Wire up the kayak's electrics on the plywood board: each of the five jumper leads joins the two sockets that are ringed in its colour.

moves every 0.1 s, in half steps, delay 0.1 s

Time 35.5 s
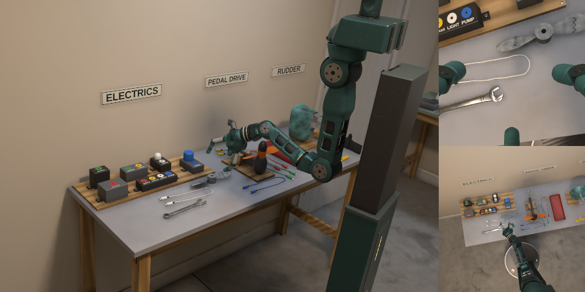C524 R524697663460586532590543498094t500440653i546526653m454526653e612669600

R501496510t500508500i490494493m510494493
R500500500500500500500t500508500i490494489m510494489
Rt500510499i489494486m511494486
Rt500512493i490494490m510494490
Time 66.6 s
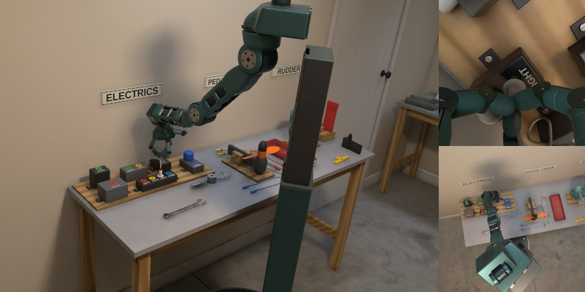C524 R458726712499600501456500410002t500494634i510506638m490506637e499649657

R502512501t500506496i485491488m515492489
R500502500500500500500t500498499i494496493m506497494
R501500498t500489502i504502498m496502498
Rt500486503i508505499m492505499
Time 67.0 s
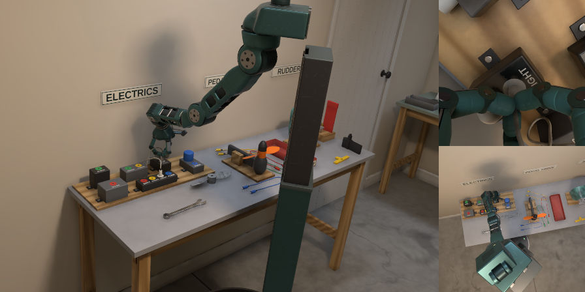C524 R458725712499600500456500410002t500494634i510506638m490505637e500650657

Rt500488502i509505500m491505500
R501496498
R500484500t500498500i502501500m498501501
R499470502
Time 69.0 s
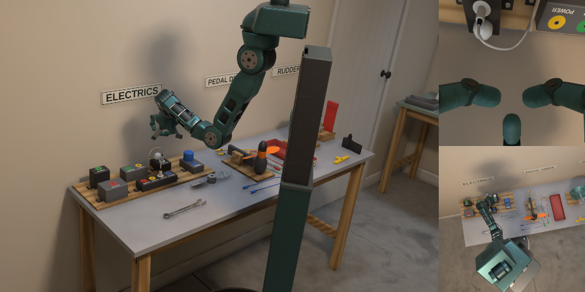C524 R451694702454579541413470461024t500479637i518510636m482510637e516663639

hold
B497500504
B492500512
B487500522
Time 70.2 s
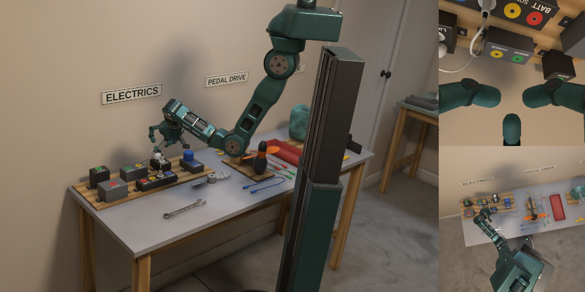C524 R456695668445579527427470439024t500479637i518510636m482510637e536663624

B452496579
B451496580
B450496582
B450496581
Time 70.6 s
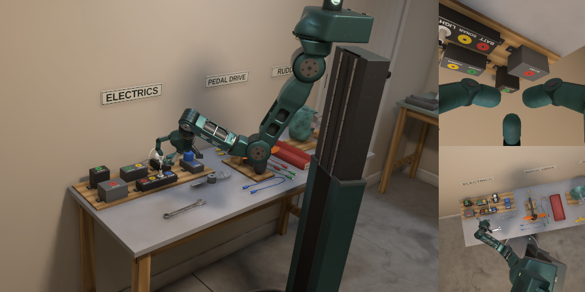C524 R468694639440579513443470423024t500479637i518510636m482510637e556663616

B450496581
B450496579
B452496577
B455496573
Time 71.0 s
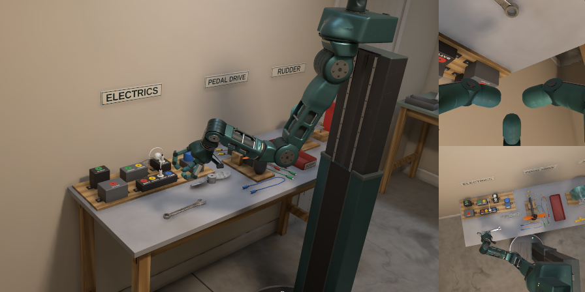C524 R488694614438579498464470412024t500479637i518510636m482510637e578663613

B458497568
R497502501 B461497562
B465497557
R497502501 B469498550
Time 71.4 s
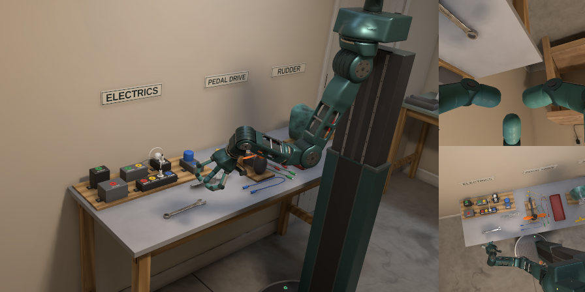C524 R509694597440579485483470406024t500479637i518510636m482510637e598663615

B473498540
B478498533
B484499526
R497500501 B490499517
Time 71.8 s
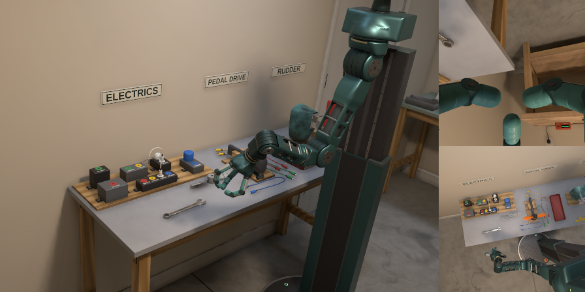C524 R524694589443579477496470405024t500479637i518510636m482510637e610663619

R496502500 B495499510
B496499501
B492499488
B483499471
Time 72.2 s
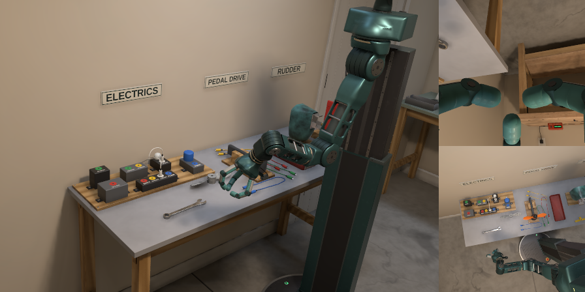C524 R527695588443579476499470405024t500479637i518510636m482510637e612663620

R503496507 B475500454
R505494512 B468501438
R503496511 B463502427
B459503420
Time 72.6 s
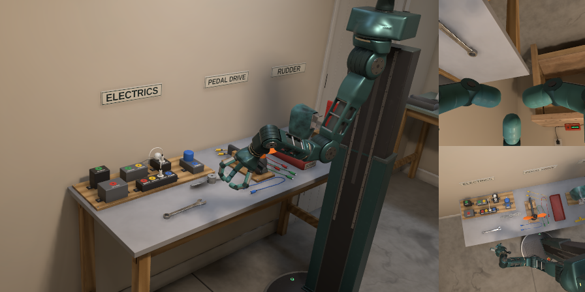C524 R527694609441579482489470405024t500479637i518510636m482510637e615663632

R500500500 B457503417
B457503419
B459503422
B463503429
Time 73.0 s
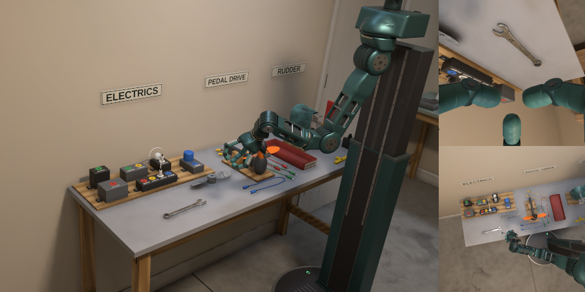C524 R532695651439579495469470410024t500479637i518510636m482510637e623663654

B469503440
R498502496 B476502454
R497502493 B484502470
B492501486
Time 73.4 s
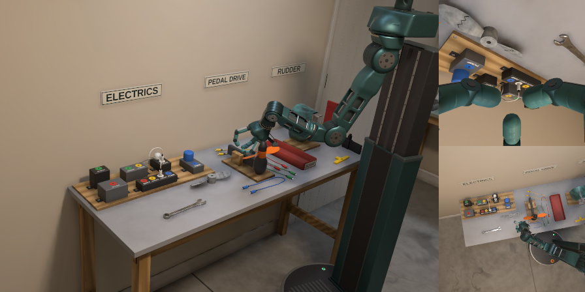C524 R543694682438579505454469417024t500479637i518510636m482510637e632663669

R497502493
hold
hold
hold
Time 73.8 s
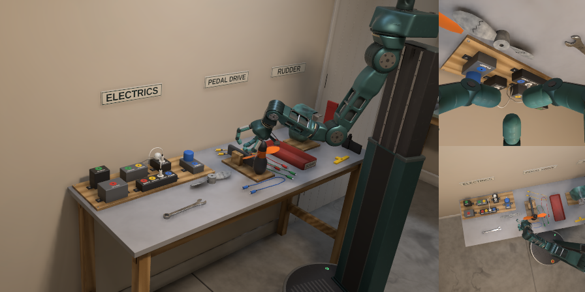C524 R544695686439579507451470418024t500479637i518510636m482510637e634663671

hold
hold
hold
hold
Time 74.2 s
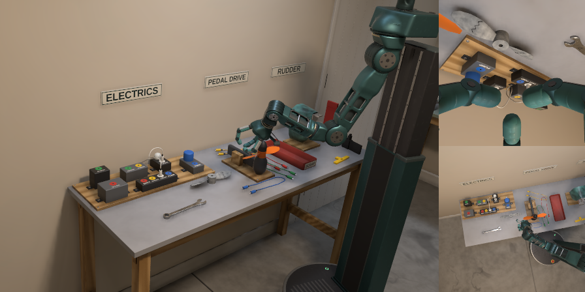C524 R545694686439579507451470418024t500479637i518510636m482510637e634663671

R523490497495502504500 B500500500
R549482496489506507500
R578494498476512509500
R594514498464520509500
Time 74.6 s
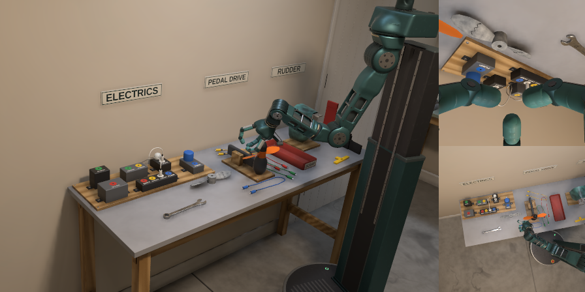C524 R549693685437577505451465420024t500479637i518510636m482510637e639665671

R594532498457526505500
R584542496452528499500
R568548499449532495500
R560554501450534491500
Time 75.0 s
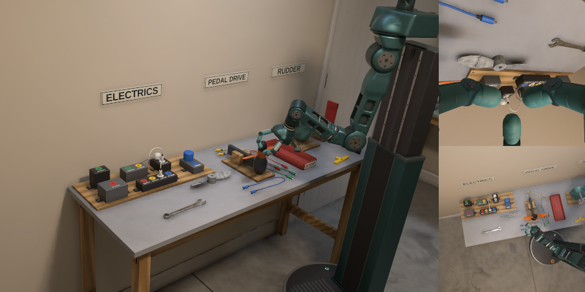C524 R570699684434575492438440449024t500479637i518510636m482510637e660669673

R547560502450536487500
R533564503450536482500
R511566504449536479500
R491568507450536478500
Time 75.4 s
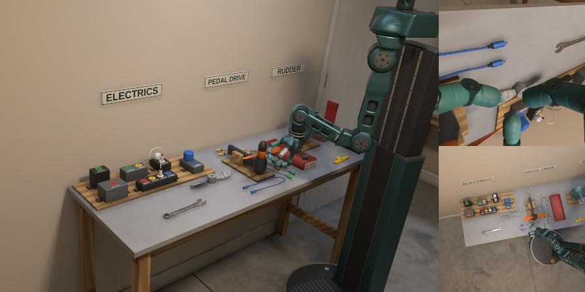C524 R579711684437576483425435487024t500479637i518510636m482510637e664669673

R469568505454532472500
R454564503457526467500
R451550501467518466500
R458540496479510469500
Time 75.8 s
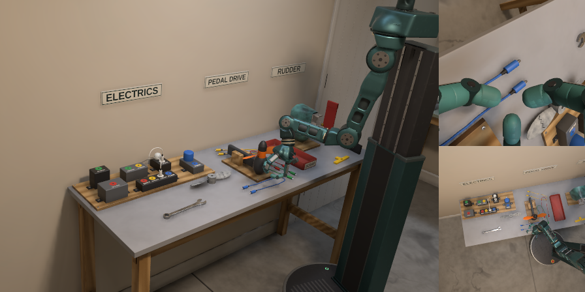C524 R574725685447579469415454526024t500479637i518510636m482510637e649667679

R473530491490504478500
R485522491496500486500
R492512493
hold
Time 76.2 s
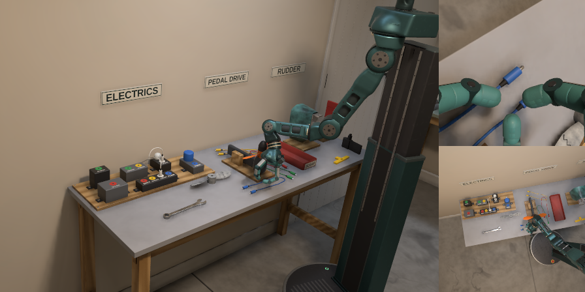C524 R567733683460584463410473534024t500479637i518510636m482510637e633662686

R502502501500500500500
hold
hold
R486520485500502500500
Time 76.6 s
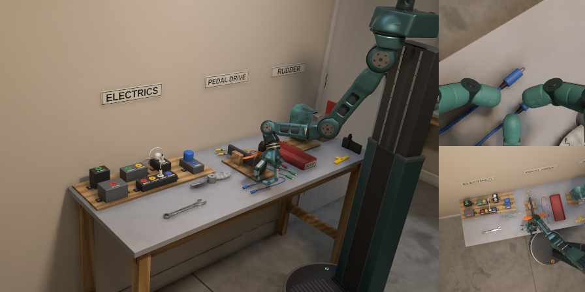C524 R567733683460584463410473534024t500479637i518510636m482510637e633662686

R474538473498504499500
R477538477
R487528487
R496520495
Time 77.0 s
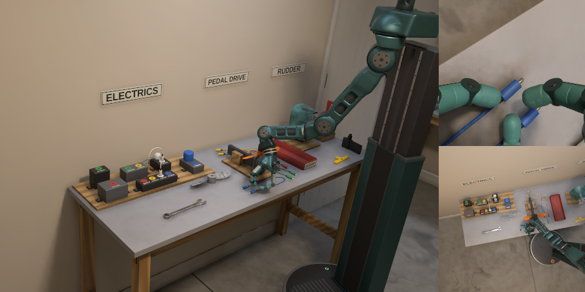C524 R563740679460584463411473536024t500479637i518510636m482510637e626659686

R500514500
hold
R500502500t500504500i498499500m503498500
R500506500t500506500i496498500m505497500
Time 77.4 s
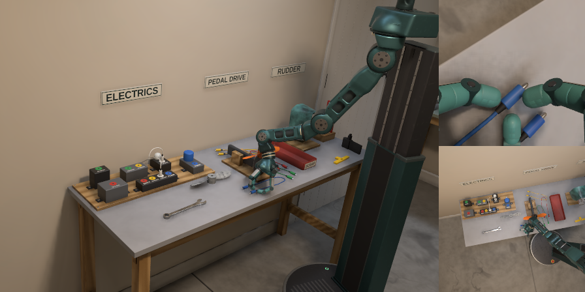C524 R563742679460584463411473536024t500479637i518510636m482510637e625658687

R500510500t500506500i496498500
Rt500505500i496498500m505497500
R501504498t500504500i496498500m504498500
Rt500504500i496498500m504497500
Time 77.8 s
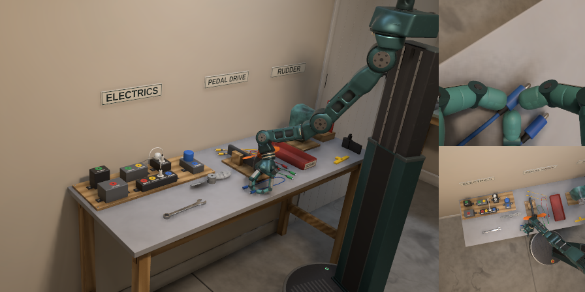C524 R563743679460584463411473536013t500486637i514508636m487507637e624657687

Rt500500499i499500500m501500500
Rt500504496i494497496m507496495
Rt500505495i493496495m508495493
Rt500502498i497498498m504498496
